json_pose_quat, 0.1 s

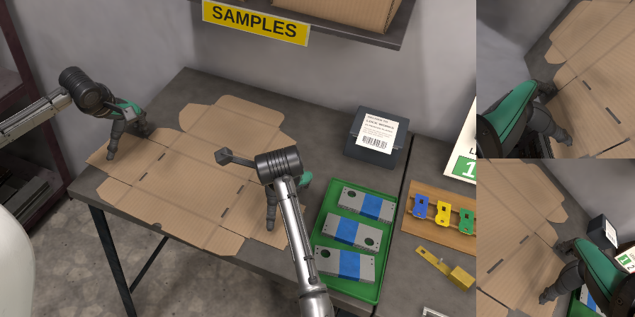R 611 -98 868, -9 -6 -99, 99 8 -9, 96, tips 15 -12 123, 21 106 124, 3 108 124, -13 107 122, -28 104 102. L 628 282 869, -10 7 -99, -99 8 11, 96, tips 15 12 123, 21 -106 124, 3 -108 124, -12 -107 122, -28 -104 102. Base. Camera 80 -227 1549, 64 27 -71, 42 -91 3
{"right": {"position": [0.611, -0.098, 0.868], "rotation": [0.011, -0.677, -0.734, 0.052], "gripper": 0.096, "thumb": [0.015, -0.012, 0.123], "index": [0.021, 0.106, 0.124], "middle": [0.003, 0.108, 0.124], "ring": [-0.013, 0.107, 0.122], "little": [-0.028, 0.104, 0.102]}, "left": {"position": [0.628, 0.282, 0.869], "rotation": [0.014, 0.674, -0.736, -0.060], "gripper": 0.096, "thumb": [0.015, 0.012, 0.123], "index": [0.021, -0.106, 0.124], "middle": [0.003, -0.108, 0.124], "ring": [-0.012, -0.107, 0.122], "little": [-0.028, -0.104, 0.102]}, "base": [0.000, 0.000, 0.000]}

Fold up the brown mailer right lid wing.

{"right": {"position": [0.595, -0.097, 0.866], "rotation": [0.021, -0.676, -0.734, 0.061], "middle": [0.004, 0.105, 0.126]}, "left": {"position": [0.610, 0.283, 0.867], "rotation": [0.022, 0.673, -0.736, -0.068], "middle": [0.004, -0.106, 0.125]}}
